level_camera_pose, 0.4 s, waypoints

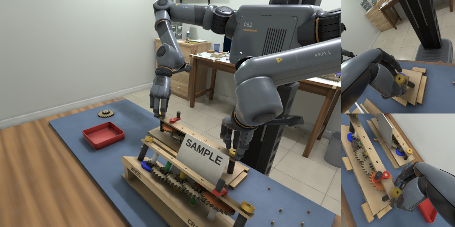R -20 347 692, 0 100 1, -26 1 -97, 33, tips 17 22 124, 26 72 125, 6 71 124, -13 40 67. L 192 346 461, 0 100 0, -2 0 -100, 33, tips 17 -22 123, 26 -71 124, 6 -72 124, -13 -40 66. Camera 1260, 1 45 89, 100 -3 0
R495587423500600501474501403033t500500500i500500500m500500500r500500500 L548586365500600500498500400033t500500500i500500500m500500500r500500500

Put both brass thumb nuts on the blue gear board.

R495587422500600500412500453033 L548587365499600500426500433033
